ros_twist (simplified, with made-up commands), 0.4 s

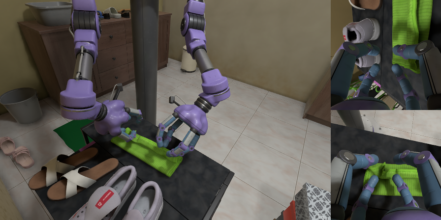R 499 -148 88, -42 51 -75, 90 18 -39, 51, tips 0 -35 179, 35 0 179, 0 36 179, -41 2 181. L 656 -28 94, 26 -67 -69, -93 2 -37, 46, tips 0 34 178, 32 0 178, 0 -32 178, -34 0 178. Camera 1047 -163 572, -77 23 -60, 25 97 5

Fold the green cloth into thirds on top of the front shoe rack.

right_twist: {linear: {x: -0.071, y: -0.005, z: 0.078}, angular: {x: -0.20, y: -0.37, z: 0.06}}
right_gripper: {position: 0.051}
right_thumb: {thumb_x: 0.000, thumb_y: 0.000, thumb_z: 0.000}
right_index: {index_x: 0.000, index_y: 0.000, index_z: 0.000}
right_middle: {middle_x: 0.000, middle_y: 0.000, middle_z: 0.000}
right_ring: {ring_x: 0.005, ring_y: 0.000, ring_z: -0.003}
left_twist: {linear: {x: 0.036, y: 0.093, z: 0.105}, angular: {x: 0.02, y: -0.03, z: 0.03}}
left_gripper: {position: 0.050}
left_thumb: {thumb_x: 0.000, thumb_y: 0.000, thumb_z: 0.000}
left_index: {index_x: 0.000, index_y: 0.000, index_z: 0.000}
left_middle: {middle_x: 0.000, middle_y: 0.000, middle_z: 0.000}
left_ring: {ring_x: 0.000, ring_y: 0.000, ring_z: 0.000}
